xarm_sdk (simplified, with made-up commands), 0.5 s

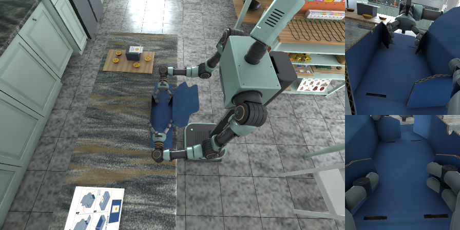R 463 -76 919, -2 95 -31, 100 2 -1, 67, tips 0 -42 145, 12 41 146, -12 42 146. L 472 109 946, 0 -100 -7, -99 -1 14, 126, tips 0 75 145, 12 -84 143, -12 -85 141. Base. Camera 411 538 1910, -2 -45 -89, -100 -2 3
right.set_servo_cartesian([462.8, -76.4, 919.4, -178.9, -72.0, 90.3])
right.set_gripper_position(449)
right.move_thumb(0.0, -42.1, 145.1)
right.move_index(11.5, 41.1, 146.1)
right.move_middle(-11.5, 42.2, 146.3)
left.set_servo_cartesian([471.6, 108.7, 946.4, 114.5, -80.9, -24.1])
left.set_gripper_position(850)
left.move_thumb(0.0, 75.3, 145.1)
left.move_index(11.5, -83.6, 143.0)
left.move_middle(-11.5, -85.1, 141.3)
base.move(0.0, 0.0, 0.0)

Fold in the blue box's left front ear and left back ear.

right.set_servo_cartesian([464.8, -125.1, 922.2, -178.9, -72.0, 90.2])
right.set_gripper_position(460)
right.move_thumb(0.0, -43.0, 145.2)
right.move_index(11.5, 42.2, 146.2)
right.move_middle(-11.5, 42.6, 146.3)
left.set_servo_cartesian([469.0, 108.4, 937.5, 123.5, -82.9, -32.9])
left.move_thumb(0.0, 73.0, 146.0)
left.move_index(11.5, -81.7, 144.1)
left.move_middle(-11.5, -85.5, 141.0)
base.move(0.0, -0.1, 0.0)
